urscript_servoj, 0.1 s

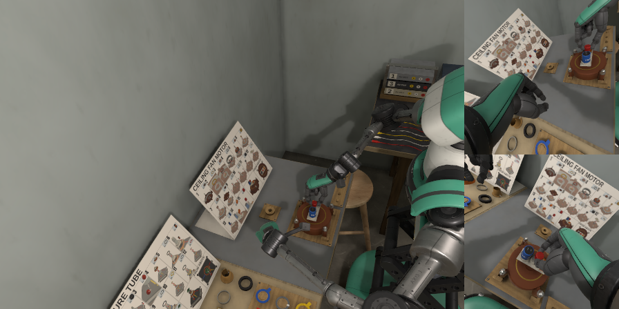R joints 48 36 -72 122 21 -76 78, 404 15 132, -2 23 -97, 100 9 0, 5, tips 15 33 124, 16 60 124, 7 45 63, -10 43 56, -22 42 51. L joints 72 72 -79 101 107 -51 -26, 472 250 178, -14 -12 -98, -67 74 0, 0, tips 15 -37 124, 16 -57 125, 6 -44 74, -10 -40 66, -21 -39 60. Torso joints 301. Base. Camera 238 836 1235, 37 -62 -70, -91 -39 -13
servoj([0.8371, 0.6259, -1.2596, 2.1361, 0.3626, -1.3280, 1.3652]) # right
rq_move(242) # right
set_thumb([0.015, 0.033, 0.124]) # right
set_index([0.016, 0.060, 0.124]) # right
set_middle([0.007, 0.045, 0.063]) # right
set_ring([-0.010, 0.043, 0.056]) # right
set_little([-0.022, 0.042, 0.051]) # right
servoj([1.2564, 1.2553, -1.3835, 1.7551, 1.8698, -0.8872, -0.4625]) # left
rq_move(255) # left
set_thumb([0.015, -0.037, 0.124]) # left
set_index([0.016, -0.057, 0.125]) # left
set_middle([0.006, -0.044, 0.074]) # left
set_ring([-0.010, -0.040, 0.066]) # left
set_little([-0.021, -0.039, 0.060]) # left
set_torso([0.301])
set_base([0.000, 0.000, 0.0000])

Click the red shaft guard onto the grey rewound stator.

servoj([0.8376, 0.6267, -1.2584, 2.1351, 0.3653, -1.3288, 1.3631]) # right
rq_move(255) # right
set_thumb([0.018, 0.064, 0.110]) # right
set_index([0.021, 0.031, 0.110]) # right
set_middle([0.006, 0.045, 0.063]) # right
set_ring([-0.010, 0.044, 0.056]) # right
servoj([1.2564, 1.2544, -1.3837, 1.7545, 1.8692, -0.8873, -0.4619]) # left
rq_move(254) # left
set_index([0.015, -0.057, 0.125]) # left
set_middle([0.006, -0.044, 0.075]) # left
